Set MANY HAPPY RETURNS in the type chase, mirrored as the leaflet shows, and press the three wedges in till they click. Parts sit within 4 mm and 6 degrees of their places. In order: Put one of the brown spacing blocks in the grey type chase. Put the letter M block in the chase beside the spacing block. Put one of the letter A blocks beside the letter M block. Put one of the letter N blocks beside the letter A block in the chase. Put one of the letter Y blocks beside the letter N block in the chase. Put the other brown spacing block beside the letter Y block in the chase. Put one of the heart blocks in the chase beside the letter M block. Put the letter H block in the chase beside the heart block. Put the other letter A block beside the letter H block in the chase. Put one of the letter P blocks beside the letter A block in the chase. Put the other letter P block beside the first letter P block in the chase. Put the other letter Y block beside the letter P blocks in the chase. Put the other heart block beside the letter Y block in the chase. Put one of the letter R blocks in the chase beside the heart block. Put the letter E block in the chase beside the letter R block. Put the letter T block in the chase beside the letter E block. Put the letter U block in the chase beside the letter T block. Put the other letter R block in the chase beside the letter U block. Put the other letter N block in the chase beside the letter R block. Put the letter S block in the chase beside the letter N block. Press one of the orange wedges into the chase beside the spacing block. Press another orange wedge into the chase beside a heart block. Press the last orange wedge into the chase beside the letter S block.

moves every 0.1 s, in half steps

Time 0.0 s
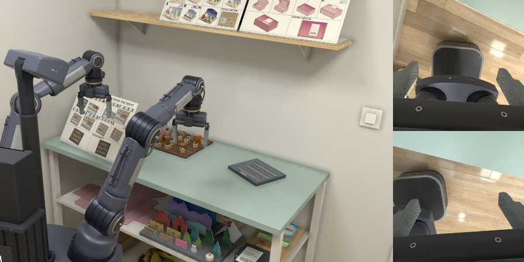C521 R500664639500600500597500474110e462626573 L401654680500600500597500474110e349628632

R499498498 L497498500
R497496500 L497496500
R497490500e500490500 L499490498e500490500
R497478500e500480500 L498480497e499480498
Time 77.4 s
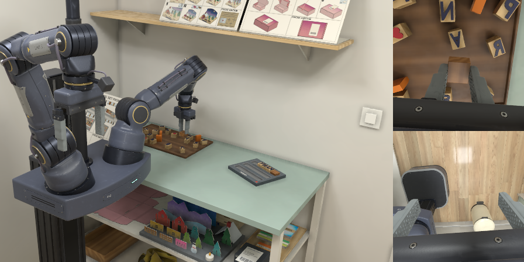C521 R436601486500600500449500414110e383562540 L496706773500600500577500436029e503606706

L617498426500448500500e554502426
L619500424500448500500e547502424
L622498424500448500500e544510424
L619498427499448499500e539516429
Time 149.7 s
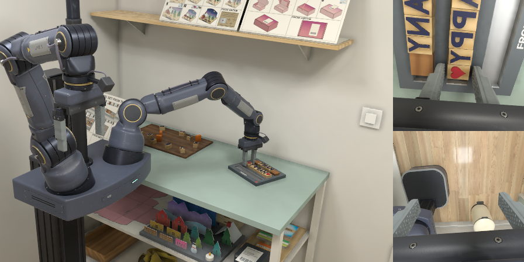C521 R436601486500600500449500414110e383562540 L571719714500600500416500445038e522614673

L497478500
L497464500
L496454501
L486454511500496500500
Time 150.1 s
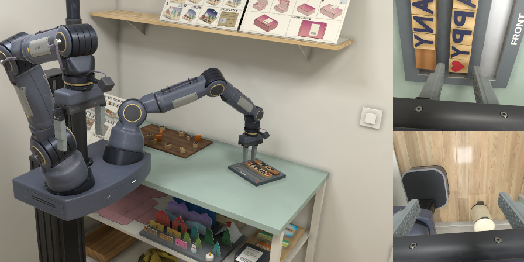C521 R436601486500600500449500414110e383562540 L571712714500600500416500445038e520610673

L468464525500490500500
L441476551500480500500e484472515
L415484573500470500500e480472528
L399492586500464500500e478476538
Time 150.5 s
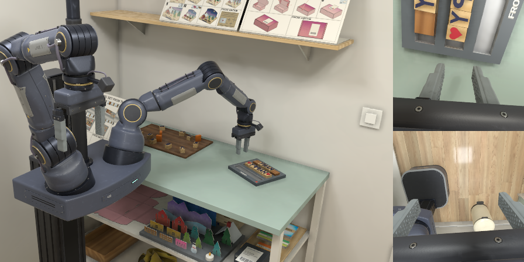C521 R436601486500600500449500414110e383562540 L560707724500600500424500435038e517604676

L398496587500464500500
L395498590500462500500
L394498591500462500500
L397500589500464500500e478500552
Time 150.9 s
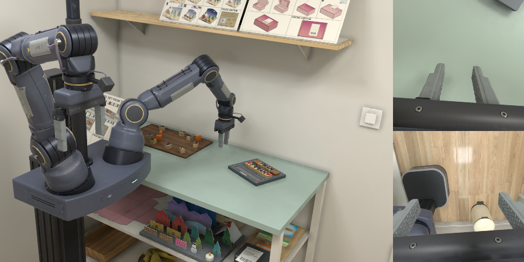C521 R436601486500600500449500414110e383562540 L539707742500600500444500417038e511600687

L398500587500464500500e479508553
L398498587500464500500e476512556
L398498587500464500500e474514559
L412504573500470500500e478518552
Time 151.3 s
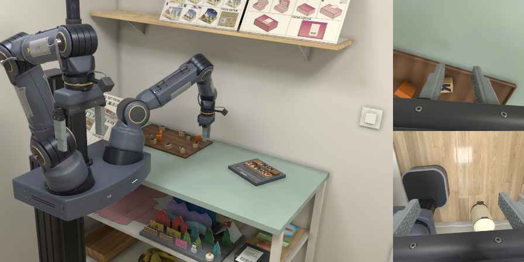C521 R436601486500600500449500414110e383563540 L519707760500600500467500406038e506602698

L433510557500476500500
L458516535500486500500
L478514518500492500500
L490508507
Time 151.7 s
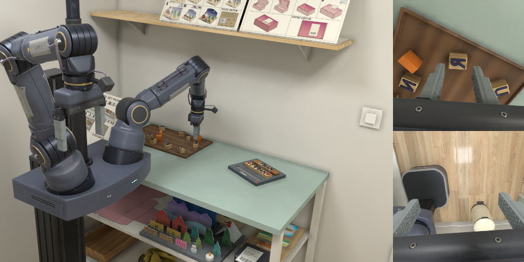C521 R436601486500600500449500414110e383562540 L509710769500600499479500402038e504606705

hold
hold
L497516497
L497534497
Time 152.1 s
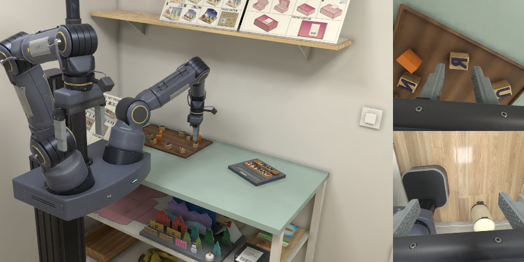C521 R436601486500600500449500414110e383562540 L509712769500600500479500402038e504607705

L497538497
L497528500
L497518500
L497512500500500500485
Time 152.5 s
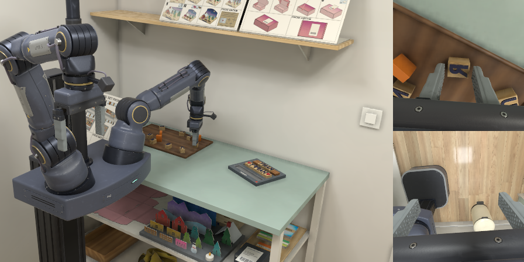C521 R436601486500600500449500414110e383562540 L509718769500600500479500402038e505611707

hold
hold
hold
L499496499
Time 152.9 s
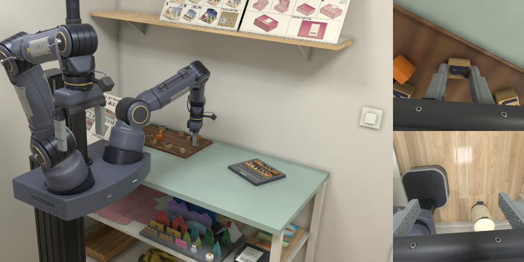C521 R436601486500600500449500414110e383562540 L509719769500600499479499402029e505612707

L499488499501500499492
L499476499
L499458501
L499446499
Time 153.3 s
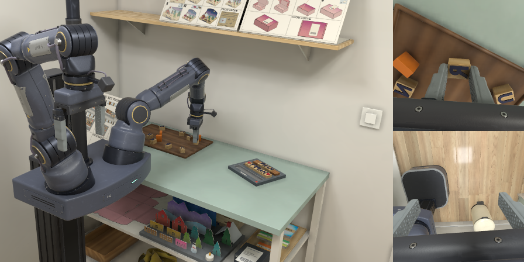C521 R436601486500600500449500414110e383562540 L509713769501600500479500402029e504608706

L507448487499504501500e502470476
L522462468499508501500
L546478439500516500500
L567486413500522500500
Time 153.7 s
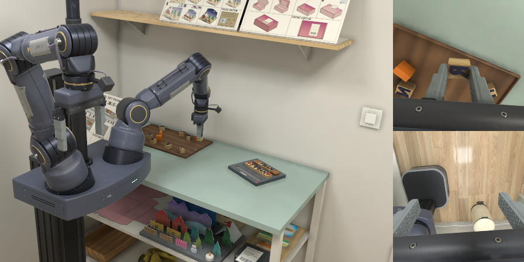C521 R436601486500600500449500414110e383562540 L515706760500600500472500404029e505602700

L580492398500526500500
L584496391500528500500e523476425
L583498393500528500500
L584498391500528500500
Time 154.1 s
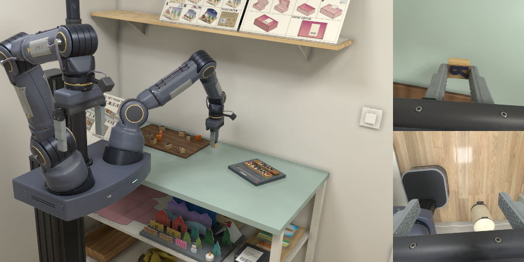C521 R436601486500600500449500414110e383563540 L533706738500600500453500412029e509596685

L583498393500528500500
L584498391499528499500e518496432
L585498390499528499500
L585498390500526500500
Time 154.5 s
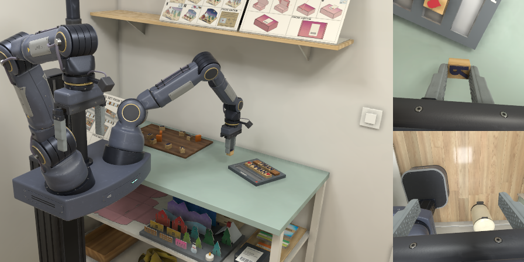C521 R436601486500600500449500414110e383562540 L550705716500600500437500422029e513595672

L583498393500526500500
L583498393500528500500
L583498393499528499500e518524441
L581500394499528499500
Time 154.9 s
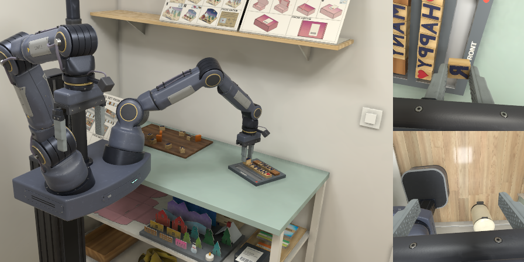C521 R436601486500600500449500414110e383562540 L568705694500600500423500436029e516598660

L569508411500522500500
L551514434500516500500
L530520460499510499500
L516520479499506499500
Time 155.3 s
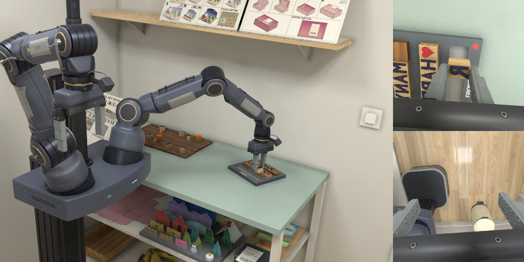C521 R436601486500600500449500414110e383562540 L577709681500600500417500445029e519605653

L506514492
hold
hold
L496498501
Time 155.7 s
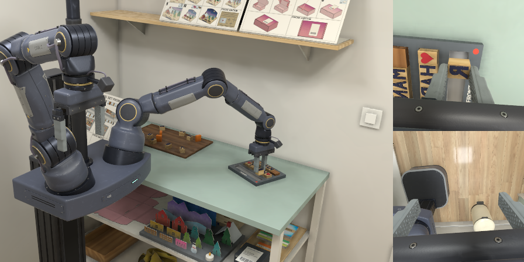C521 R436601486500600500449500414110e383562540 L578710680500600499416500445029e520606653

hold
L499500501
L499512501
L496526501
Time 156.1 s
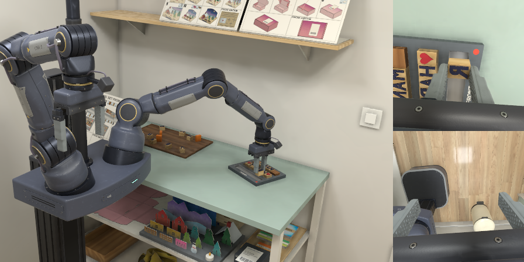C521 R436601486500600500449500414110e383562540 L578712681500600499416500445029e520607653

L496530501
L497528500
L500520497
L500516497
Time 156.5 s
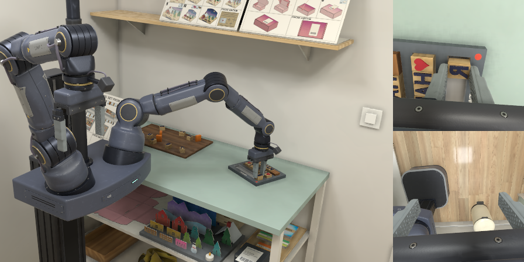C521 R436601486500600500449500414110e383562540 L578717680500600500416500445029e522610654

L500510497
L499504499500500500510
L499500499500500500509
hold
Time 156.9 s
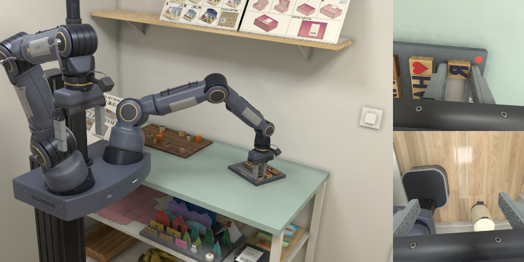C521 R436601486500600500449500414110e383562540 L578719680500600500416500445038e522611653

hold
L499496501
L499488501
L499478501
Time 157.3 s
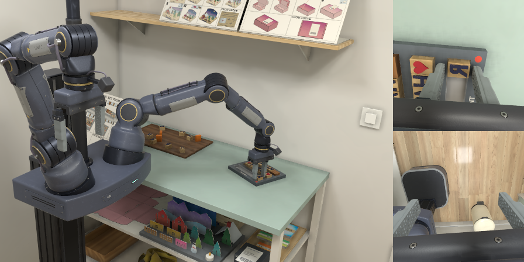C521 R436601486500600500449500414110e383562540 L578717680500600500416500445038e522611653

L499464501
L496456501
L486456511e486470494
L468464525500498500500
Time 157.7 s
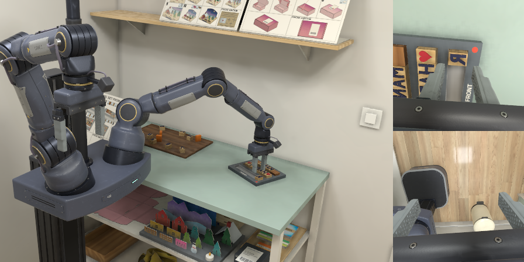C521 R436601486500600500449500414110e383562540 L576709682500600500416500445038e520606653

L438474551500492500500
L414484572500490500500
L398492587500488500500
L392498593500488500500e472458549
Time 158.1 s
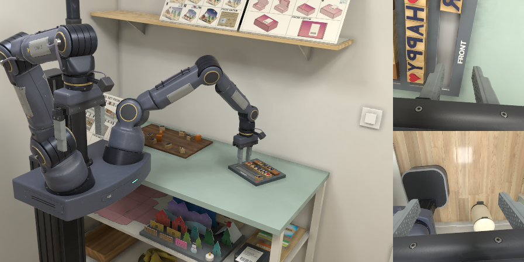C521 R436601486500600500449500414110e383562540 L559707696500600500421500439038e515596660

L391500591500488500500e474466550
L389500590501488501500
L392498590501488501500
L391498591500488500500
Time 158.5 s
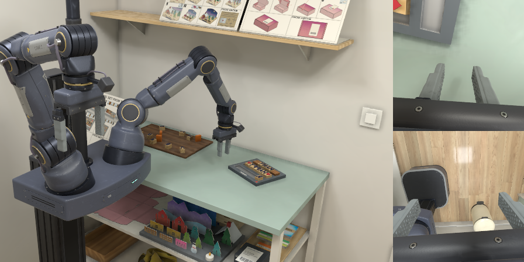C521 R436601486500600500449500414110e383562540 L537707715500600500426500433038e509589671

L391498591500488500500e471486565
L391498591500488500500e471492562
L394498589500488500500e471498562
L391500591500488500500
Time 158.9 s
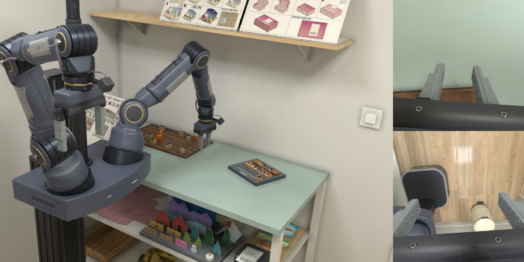C521 R436601486500600500449500414110e383563540 L516707733501600500432500427038e502587685

L392500590501488501500
L391498591501488501500
L392498590500488500500
L391498591500488500500e472524566
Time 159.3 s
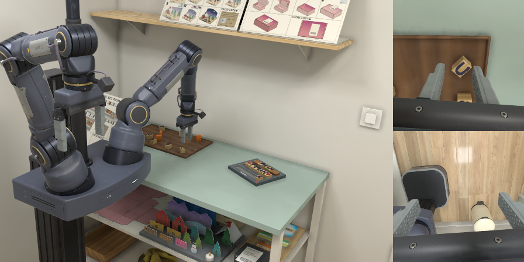C521 R436601486500600500449500414110e384563540 L494707752500600500439500421038e495589699

L391500591500488500500e473530565
L392498590500488500500e469534566
L390500590500488500500e463538569
L391498591500488500500e458542569
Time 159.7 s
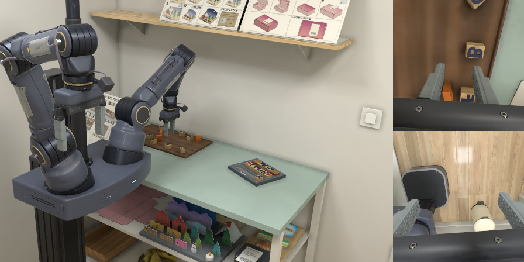C521 R436601486500600500449500414110e383562540 L472707770500600499445500416038e489596712

L395500587500488500500e455546566
L395500587503488500500e451552564
L408504575503490500500
L431510555500494500500
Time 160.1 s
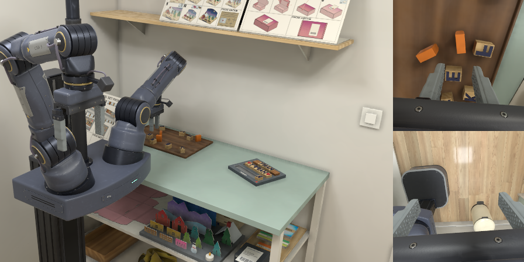C521 R436601486500600500449500414110e383562540 L453708787500600500452500412038e479606725

L460514533500496500500
L478516518
L490510507
hold
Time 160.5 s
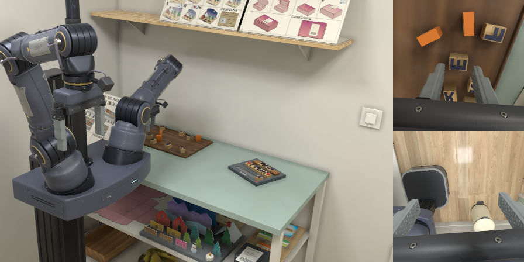C521 R436601486500600500449500414110e383562540 L448710791500600499453500412038e475611730

L499498499
hold
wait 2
L500516500
L501532499500498500500
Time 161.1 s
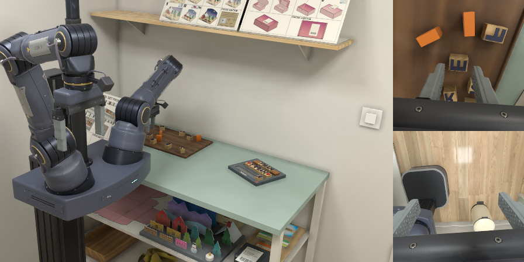C521 R436601486500600500449500414110e383562540 L448712791500600500453500412038e475612730

L501538499
L500528500
L499520499
L499512499501500499485
